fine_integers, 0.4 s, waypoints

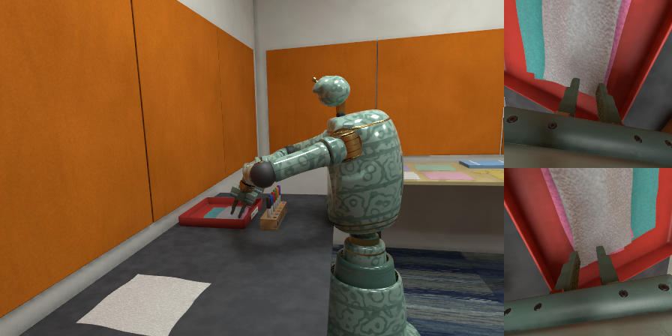R 553 -77 47, 41 0 -91, 91 1 41, 26. L 552 108 47, 40 -2 -92, -92 1 -40, 26. Base. Camera 117 1466 493, 25 -95 -17, -97 -24 -5
55306,-7683,4739,19789,19945,4182,2636,55157,10786,4706,-19824,20168,-4347,2631,0,0,0

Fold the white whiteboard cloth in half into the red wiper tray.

54905,-7681,6938,19779,19937,4200,2636,54724,10734,6886,-19823,20160,-4356,2631,3,4,1
